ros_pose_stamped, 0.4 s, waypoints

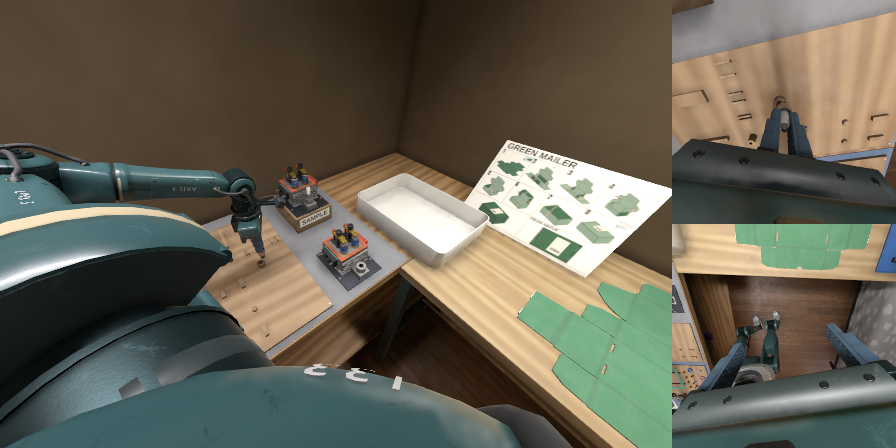R 367 -310 493, 0 0 -100, 0 -100 0, 110. L 305 501 95, 0 0 -100, -64 -77 0, 11. Base. Head 38 42. Camera 95 52 581, 59 46 -67, 62 -79 0
right_pose: {position: {x: 0.3669, y: -0.3100, z: 0.4931}, orientation: {x: 1.000, y: -0.001, z: 0.000, w: 0.000}}
right_gripper: {position: 0.1100}
left_pose: {position: {x: 0.3054, y: 0.5008, z: 0.0948}, orientation: {x: -0.941, y: 0.339, z: -0.001, w: 0.001}}
left_gripper: {position: 0.0113}
base: {forward: 0.0000, left: 0.0000, turn_left: 0.000}
head: {pan: 0.664, tilt: 0.734}

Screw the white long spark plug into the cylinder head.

right_pose: {position: {x: 0.3673, y: -0.3101, z: 0.4930}, orientation: {x: 1.000, y: -0.001, z: 0.000, w: 0.000}}
left_pose: {position: {x: 0.3488, y: 0.4348, z: 0.1244}, orientation: {x: -1.000, y: -0.005, z: 0.002, w: -0.003}}
left_gripper: {position: 0.0059}
base: {forward: -0.0001, left: 0.0000, turn_left: 0.000}
head: {pan: 0.662, tilt: 0.733}
